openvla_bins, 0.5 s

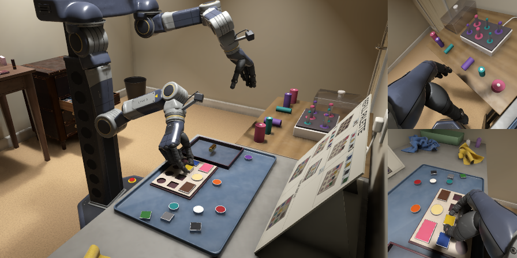R -20 110 901, 43 89 14, -51 36 -78, 12, tips 15 27 124, 16 65 126, 7 44 70, -10 41 61, -21 40 56. L 184 -164 1118, -2 97 23, -75 14 -65, 96, tips 15 12 123, 21 -106 124, 4 -106 125, -13 -107 122, -28 -104 102. Base. Camera 529, 1 -90 -44

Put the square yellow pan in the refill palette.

128 129 129 128 128 128 46 128 121 129 128 134 129 128 128 128 128 128 128 128 128 128 128 128 128 128 128 128 255 128 128 128 128 128 128 128 128 128 128 128 128 128 128 128 128 128 128
